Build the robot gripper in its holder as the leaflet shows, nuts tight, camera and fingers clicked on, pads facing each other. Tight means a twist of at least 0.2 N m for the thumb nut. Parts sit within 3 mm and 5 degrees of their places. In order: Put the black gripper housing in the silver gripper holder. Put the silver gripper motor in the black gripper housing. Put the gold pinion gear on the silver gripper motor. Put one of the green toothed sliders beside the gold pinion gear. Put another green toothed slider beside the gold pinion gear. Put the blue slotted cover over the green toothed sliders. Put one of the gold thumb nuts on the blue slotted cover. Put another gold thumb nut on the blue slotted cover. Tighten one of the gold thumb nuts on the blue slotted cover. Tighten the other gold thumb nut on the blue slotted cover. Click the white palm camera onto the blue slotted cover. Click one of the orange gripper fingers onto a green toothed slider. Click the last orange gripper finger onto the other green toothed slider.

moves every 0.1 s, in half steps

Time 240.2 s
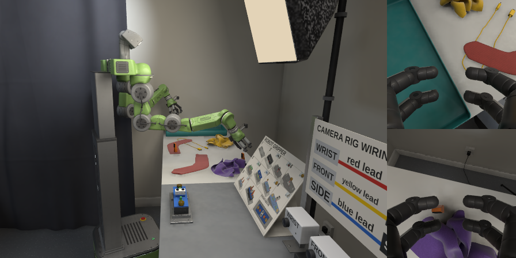C514 R581622626554581522538500408030t518477631i518523631m482523630r482477631e470580609 L466602782553582478461500408034t518525631i518475630m482475630r482525630e399574729

B520502516
B510501509
hold
hold
hold
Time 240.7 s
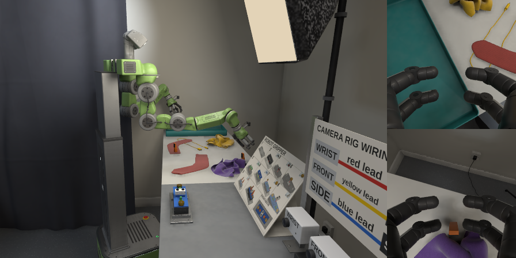C514 R586622634554581524541500409030t518477631i518523631m482523630r482477631e476581614 L466602787554582480464500407034t518525631i518475630m482475630r482525630e401574733

hold
hold
hold
hold
hold
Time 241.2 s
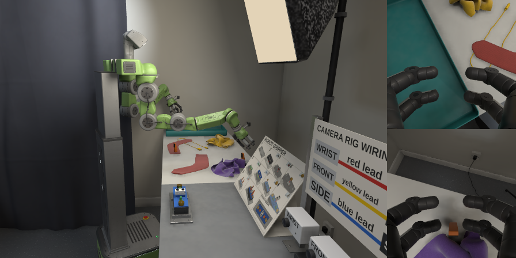C514 R586622635553581524541500409030t518477631i518523631m482523630r482477631e476580614 L467602787554582480464500407034t518525631i518475630m482475630r482525630e401574733

hold
hold
R492516494500502500500e493498498
R485536490500504500500
R483548488
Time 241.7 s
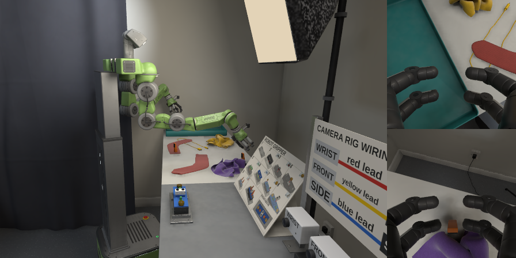C514 R585624634554581523541500409030t518477631i518523631m482523630r482477631e474581614 L466602787554582480464500407034t518525631i518475630m482475630r482525630e401573733

R487552490501502501500
R493544496
R499536499
R499526499
R497518500t500504500i500497500m500497500r500503500
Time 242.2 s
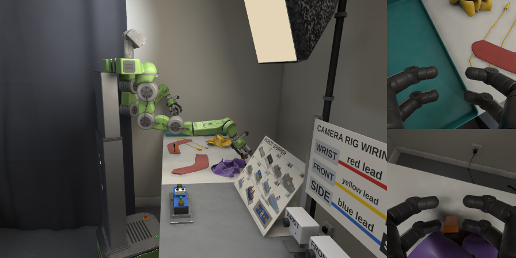C514 R583637632553581523539500408030t518477631i518523631m482523630r482477631e473585614 L466602787554582480464500407034t518525631i518475630m482475630r482525630e401573733

R497508500t500507500i500495500m500492500r500508500
Rt500506500i500495500m500493500r500505500
Ri500495500r500505500
Rt500502500i500495500m500495500r500505500
Rt500502500i500495500
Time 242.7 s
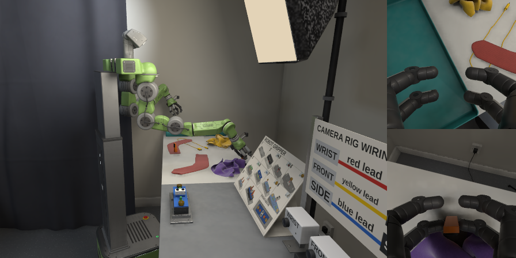C514 R583638632553581523539500408018t518483631i518517631m482516631r482483631e473586614 L466602787554582480464500407034t518525631i518475630m482475630r482525630e401573733

Rt500503500m500500499r500499500
Rt500499499i500499499m500498498r500502498
Rt500502498i500495497m500493496r500507496
Rt500505496i500491494m500488494r500513493
Rt500508496i500487493m500484492r500516492
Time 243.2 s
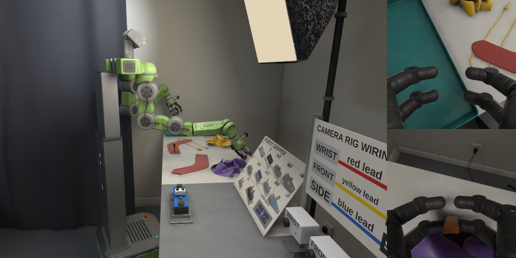C514 R583638632553581523539500408007t518487629i518509628m482514630r482485630e473586614 L466602787554582480464500407034t518525631i518475630m482475630r482525630e401573733

Ri500491495m500485492
Rt500502499i500497498m500486493r500514493
R499494499t500498501i500502502m500490496r500510496
R499468499t500497504i500509506m500498501r500502501
R499438499499498499500r500503501
